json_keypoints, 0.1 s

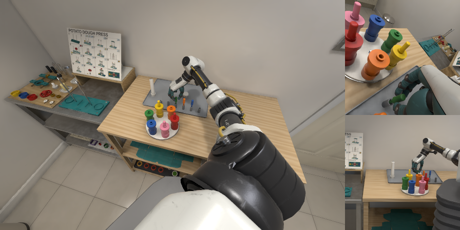R 463 -496 91, 0 0 -100, 54 84 0, 15, tips 15 30 125, 24 59 126, 6 61 125, -10 40 66, -22 39 60. Base. Head -44 50. Camera 52 -60 648, 45 -45 -77, -70 -72 1
{"arm": {"points": [462.3, -496.2, 210.6, 453.4, -510.7, 90.5, 472.3, -481.3, 90.6], "thumb": [15.4, 30.4, 124.6], "index": [23.8, 59.4, 125.8], "middle": [5.9, 61.2, 125.5], "ring": [-9.7, 40.2, 66.0], "little": [-21.6, 39.4, 59.8]}, "base": [0.0, 0.0, 0.000], "head": [-0.771, 0.868]}

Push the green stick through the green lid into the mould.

{"arm": {"points": [462.3, -496.2, 209.6, 455.8, -507.1, 89.6, 470.0, -485.1, 89.7], "thumb": [15.4, 35.3, 124.5], "index": [23.8, 53.5, 125.8], "middle": [5.9, 56.2, 125.5], "ring": [-9.7, 40.3, 65.8], "little": [-21.4, 39.2, 59.2]}, "base": [0.0, 0.3, 0.000]}
